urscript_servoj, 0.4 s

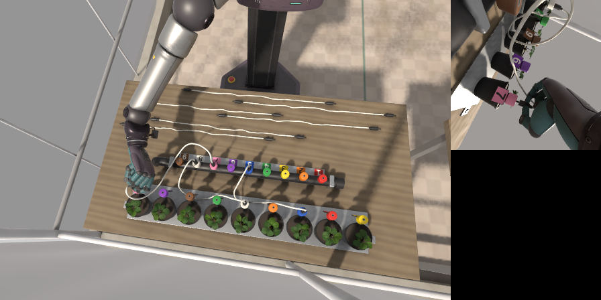R joints 29 88 -17 45 -53 -56 -28, 783 -348 133, 85 -44 -29, 48 88 6, 0, tips 17 36 105, 19 57 107, 7 45 63, -10 43 56, -22 42 51. Torso joints 798. Base. Camera 867 10 909, -30 -11 -95, -14 99 -7
servoj([0.5108, 1.5278, -0.2898, 0.7844, -0.9265, -0.9772, -0.4892])
rq_move(255)
set_thumb([0.017, 0.036, 0.105])
set_index([0.019, 0.057, 0.107])
set_middle([0.007, 0.045, 0.063])
set_ring([-0.010, 0.043, 0.056])
set_little([-0.022, 0.042, 0.051])
set_torso([0.798])
set_base([0.000, 0.000, 0.0000])

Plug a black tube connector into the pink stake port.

servoj([0.5677, 1.6568, -0.2969, 0.5888, -0.9915, -1.0635, -0.3649])
set_thumb([0.023, 0.063, 0.085])
set_index([0.025, 0.031, 0.086])
set_ring([-0.010, 0.043, 0.055])
set_little([-0.021, 0.042, 0.051])
set_base([0.000, 0.000, 0.0002])
